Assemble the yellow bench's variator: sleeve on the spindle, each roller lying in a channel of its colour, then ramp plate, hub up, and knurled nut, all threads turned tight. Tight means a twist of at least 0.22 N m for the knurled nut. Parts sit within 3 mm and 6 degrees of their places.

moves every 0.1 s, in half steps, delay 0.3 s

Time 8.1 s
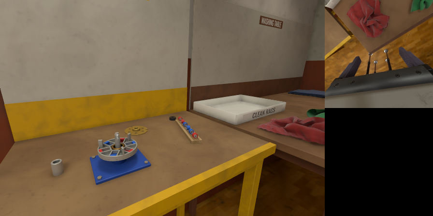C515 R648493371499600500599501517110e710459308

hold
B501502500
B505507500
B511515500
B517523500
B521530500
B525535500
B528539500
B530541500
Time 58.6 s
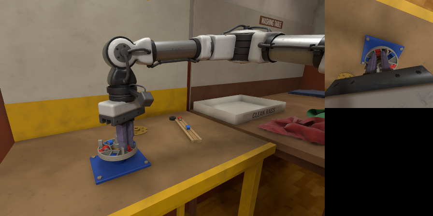C515 R476552341500600500450500413013e560486375

hold
hold
R500488500
R500474503
R506460511500496500500
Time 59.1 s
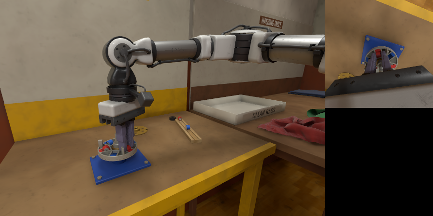C515 R476552341500600500450500413016e560486375

R514456526500494500500
R529468551500488500500
R542484576500482500500
R553498594500478497500
R556502599499478499507
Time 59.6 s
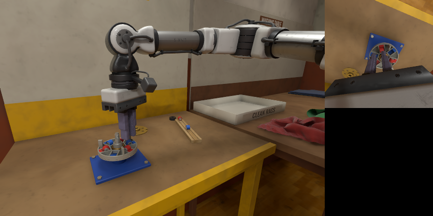C515 R477544345500600500453500412016e562483376

R557504601500476500500
R556506602500476500500
R556508602501476499500
R556510602500476500500
R557512601500476500500
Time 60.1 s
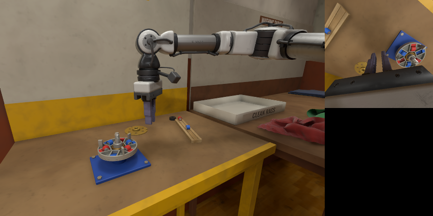C515 R491544369500600500471500404016e579484380

R557512601500476500500
R557512601501476499500
R556512602501476499500
R556512599500476500500
R554512598500478500500
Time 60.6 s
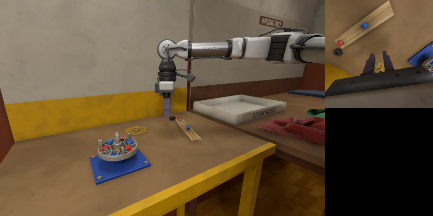C515 R505547395500600499492500400023e594487381

R547512586500480500500
R537512569500484500500
R523516543501490501500
R512520519
R503516506501498499500
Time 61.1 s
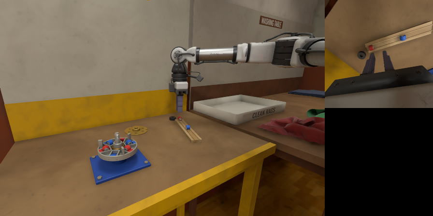C515 R518550419500600499511499401023e600490381

hold
R499502501
hold
hold
hold
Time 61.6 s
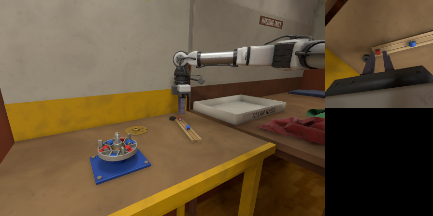C515 R520553423501600500515500401023e600492381

hold
R497504500500498500500
R494512500500496500500
R493524502499494501500
R494530503500494503500
R496526502
R499518499500498500487
R500510500
R500506500
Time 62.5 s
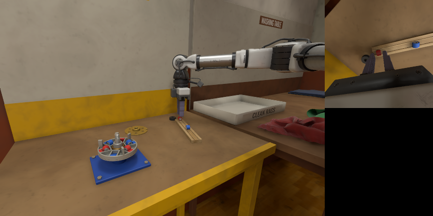C515 R519557424500600500518500402023e599494381

R500504500
hold
hold
hold
R500500500500500500496
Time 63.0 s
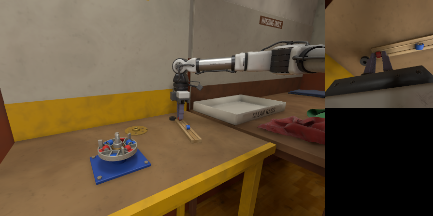C515 R519560424500600500519500402014e599496381

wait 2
R500488500
R499476499500498500500
R491468486500492500500
R482468473500486500500e494488500
R468472455500476500500e492492500
R458476443500466500500e486492501
R451478434500462500500e477488501
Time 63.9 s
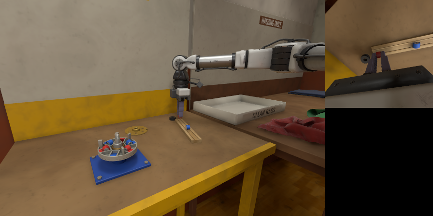C515 R518556423500600500521500402013e599494381

R450478433500462500500e472490501
R451478432499462499500
R451480432499460499500
R451480432500460500500
R450480433500462500500
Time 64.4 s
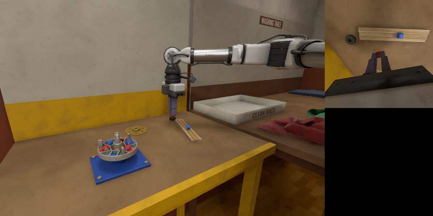C515 R508550409500600500547500412013e595491381

R450480433500462500500
R451480432500462500500
R451482432500462500500
R451486432499462501500
R449490432497460500500
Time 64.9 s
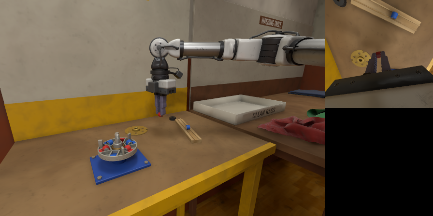C515 R496545391500600500574500433013e586488381

R449492432500460500500
R450494430500462500500
R450496430500462500500
R450500430500462500500
R450504433500462500500
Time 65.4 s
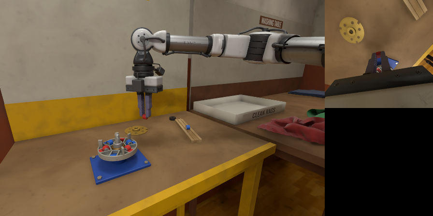C515 R483541373500600500593500463013e574487379

R459512444500468500500
R470520456499476501500
R482526475499486501500
R492526490
R499516499
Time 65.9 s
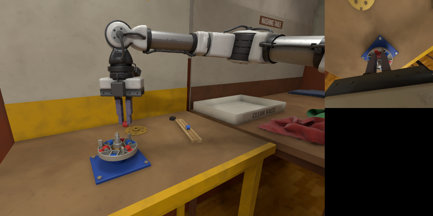C515 R471542356500600500600500495013e560487375

R500508500
hold
R500502500
hold
hold
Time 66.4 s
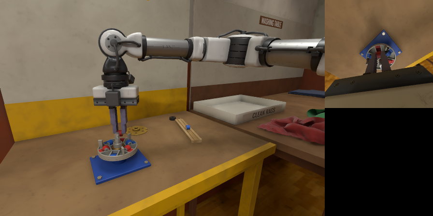C515 R469546353500600500600500501013e557490375

hold
R500506500
R500512500501500499500
R500518500
R500522500
R500520500
R500516500500500500510
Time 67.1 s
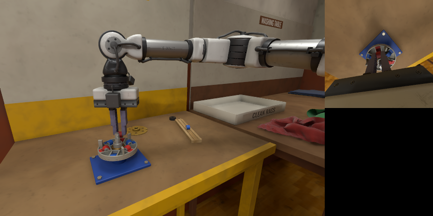C515 R469548353500600500600500501013e557490375

R500508500500500500503
R500504500
hold
hold
hold
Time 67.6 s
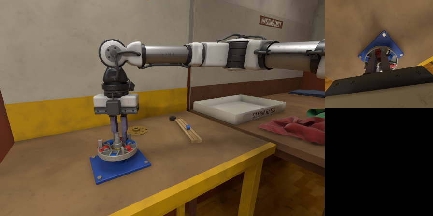C515 R469552353500600500600500501013e557492375

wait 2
R500486500
R501472501
R510458509
R525458520
R550466540500498500500
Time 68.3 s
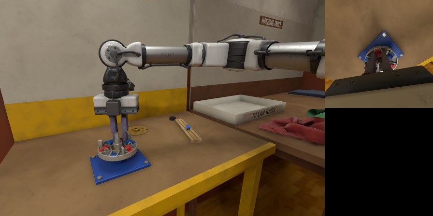C515 R469552353500600500600500501016e557492375

R572486557500496500500
R586498569500494500500
R590504573499494499507e597514521
R590508573499494499500
R590512573499494499500
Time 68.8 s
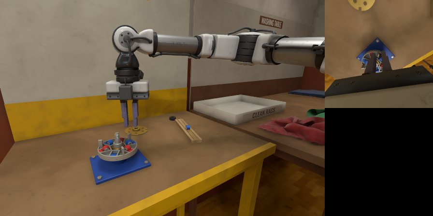C515 R476543359500600500600500502016e567488378

R591514572501494499500
R591518572501494499500
R591520572500496500500
R588520572500496500500
R580518564500496500500
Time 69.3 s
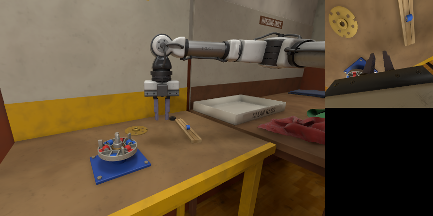C515 R500545379500600500600500508023e592491381

R565516553500496497500
R541520532
R519522515500498500500
R506516505
hold
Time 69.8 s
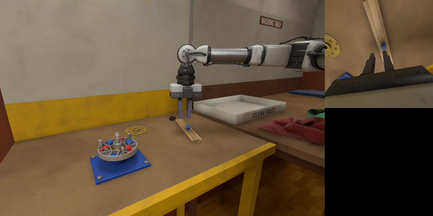C515 R521550396500600500599500511023e611493379

R500502500
hold
hold
hold
hold
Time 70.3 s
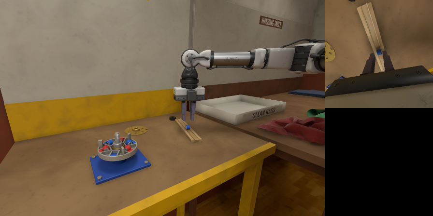C515 R524553398500600500599500512023e613495379

R499504501500496500500
R499510501500492500500
R500522500500490500500
R500532500500492500500
R500532500
R500522500500498500485
R500512500
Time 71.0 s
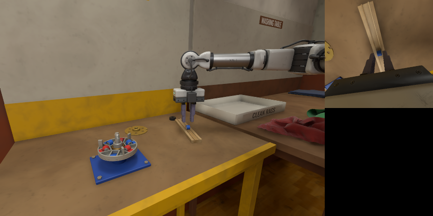C515 R524555398500600500599500517023e613496379

R500506500
hold
hold
hold
hold
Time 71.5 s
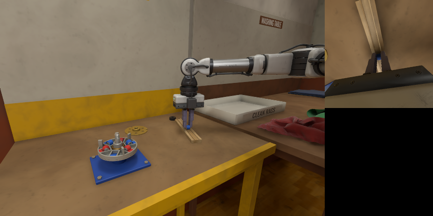C515 R524560398500600500598500519013e613498379

R500504500493500496500
R500504500484500497500
R500504500473500494500
R500504500466500493500
R499504499463500493500
R499504499464502495500
R501502499467502495500
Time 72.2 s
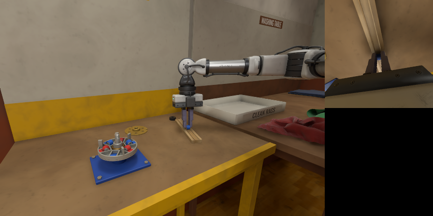C515 R524561398503599487598500519013e610500380

R501500499466500493500e462510503
R500500497466500493500e459496503
R499498499467500495500e456490504
R500500500477500495500e465488503
R500500500489500498500
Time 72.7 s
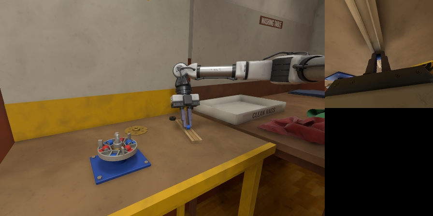C515 R524561398508590457598500519013e601504381

R500494500
R500488500
R500486500
R500490500
hold
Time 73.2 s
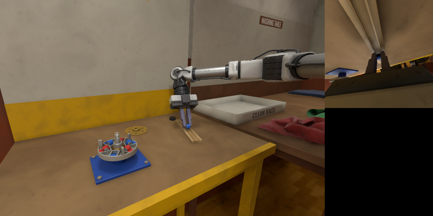C515 R524560398511583445598500519013e594502382

hold
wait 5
R500490506e496484502
R496480510500504500500
R489478503503514500500
R480484490504524501500e515466498
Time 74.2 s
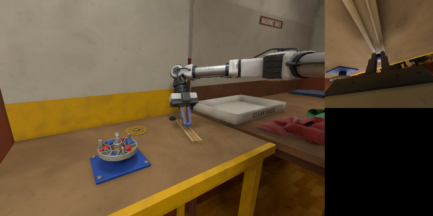C515 R524558398511583445598500519013e594501382

R476486479506532500500e527468497
R476486476507538501500e534480498
R473488473507540501500e538488497
R473490476506540500500
R472490474506540500500e535492494
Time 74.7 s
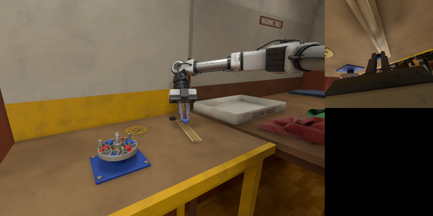C515 R520554397503585447600499504013e596494381

R473490476507540498500e532494494
R475488474507540498500
R475486474507540498500
R475488474507540498500
R475488477506540497500
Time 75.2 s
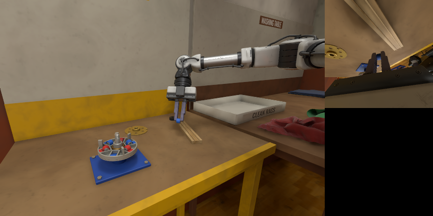C515 R513551390485588454595500469013e605491380

R475490477506542497500
R476490476505540494500
R476488476505540494500
R476488476504540496500
R478488477504540496500
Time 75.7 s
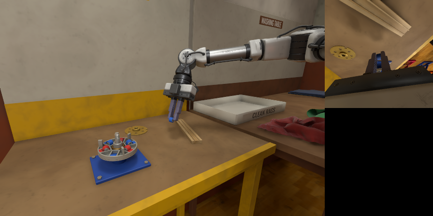C515 R507548384473590467578500438013e610484378

R478488477504540496500
R478488477504540493500
R478488474504540493500e480472495
R479488476503540494500e485498502
R478488477503540494500e483510506
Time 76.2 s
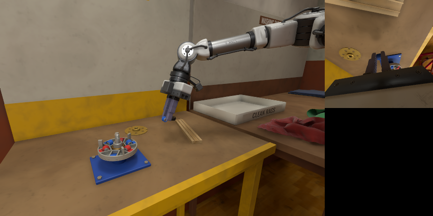C515 R501545378469593481552500414013e608473376

R478488477501540493500e475502504
R478486474501542493500e470496503
R480488474501542493500e468498503
R479488476501540493500e465506506
R479490476500540494500e460498502
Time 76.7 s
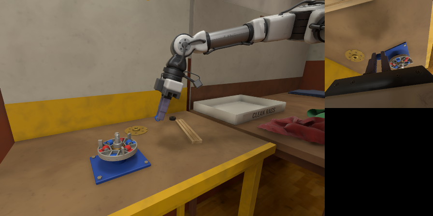C515 R495542372470595494519500402013e603470376

R480488474500540494500e460498502
R480490474498540493500e458502502
R479492473498540493500e455498499
R479492473498540493500e452496497
R479492473498540493500e453508501
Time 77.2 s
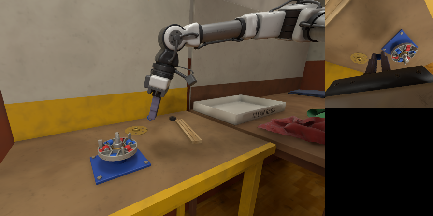C515 R490539365476597504483500401013e594470377

R479494473497540494500e452510500
R479498473497542494500
R480498471497542494500
R480496471494540495500
R479498470494540495500e456500492
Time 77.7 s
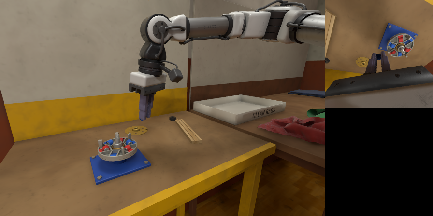C515 R485537358484598509450500413013e582471377

R477500471496540496500e456522498
R477502469496540496500e456524498
R477500471494540497500
R476500470494540497500
R479500470494540497500
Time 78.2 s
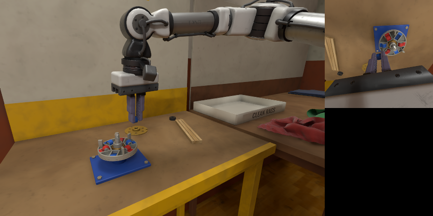C515 R480537352492599509425500434013e570471375

R477500469493538499500
R477502469493540499500
R476504470493540499500
R477508471493538499500
R480524474493532499500
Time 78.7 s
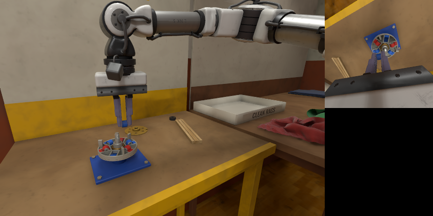C515 R474537343498600506405500468013e560471372

R485542481494524500500
R492546490497514500500
R497534497
R500520500
hold
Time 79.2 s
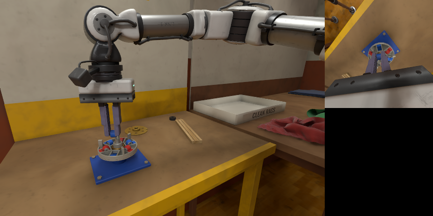C515 R469542336500600500400500498013e553474370

R500502500
hold
hold
R500500500
hold
hold
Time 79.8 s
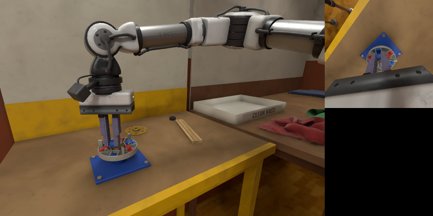C515 R469547336500600500400500500013e552476370

R500506500
R500512500
R500520500500498500500
R500524500
R501522501
R501516501500500500510
R500510500500500500504
hold
